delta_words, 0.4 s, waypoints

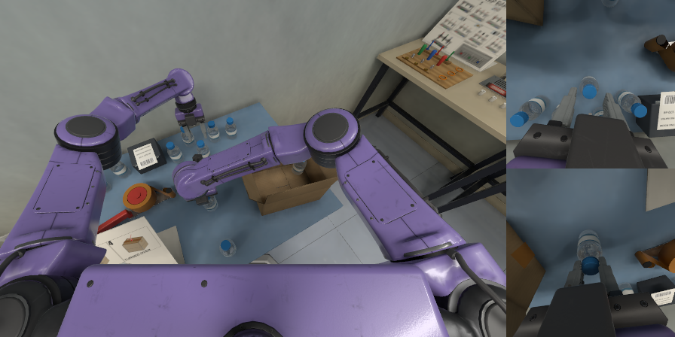R -167 633 254, -6 98 19, -96 0 -28, 30. L -223 602 496, 7 97 -23, -96 0 -28, 49. Base. Head 0 60. Camera 757, 0 87 50, 100 0 0

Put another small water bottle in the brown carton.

R right 54 up 148 away 16 close 12 L up 1 B500500500
